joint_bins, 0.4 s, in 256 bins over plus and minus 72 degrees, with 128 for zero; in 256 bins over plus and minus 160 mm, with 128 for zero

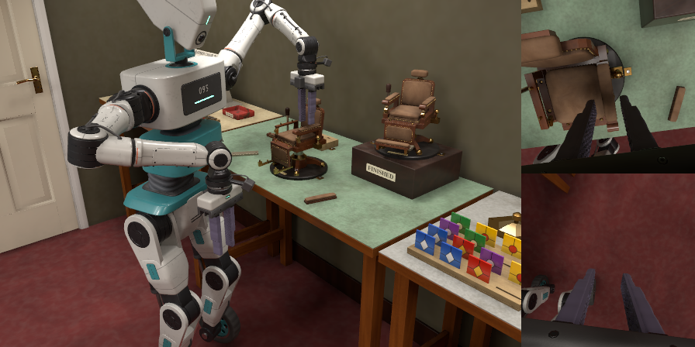R joints 94 65 -105 114 -93 79 -126, 407 -302 53, 0 0 -100, -8 -100 0, 40. L joints -9 132 11 122 127 -69 99, 349 328 216, 0 -1 -100, 92 -40 0, 37. Torso joints 393. Base. Camera 1087 -1219 753, -48 78 -40, 86 51 -4

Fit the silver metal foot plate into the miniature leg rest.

128 128 128 128 128 128 128 80 133 128 140 131 135 119 136 220 128 128 128 128
